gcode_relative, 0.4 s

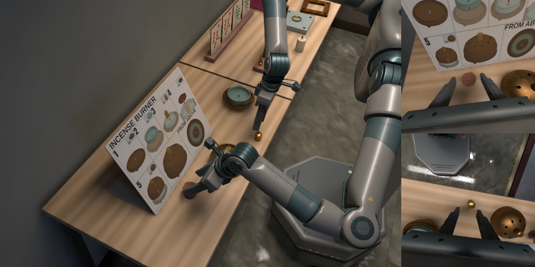R 429 204 873, 7 10 -99, 12 99 10, 51. L 574 541 876, 56 -10 -83, -18 -98 0, 75. Camera 370 1192 1867, 19 -65 -74, -95 -30 3

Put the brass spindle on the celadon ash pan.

T1 G91 G1 X-6.2 Y10.7 Z-0.4 A-4.3 B3.2 C22.9 S51.4
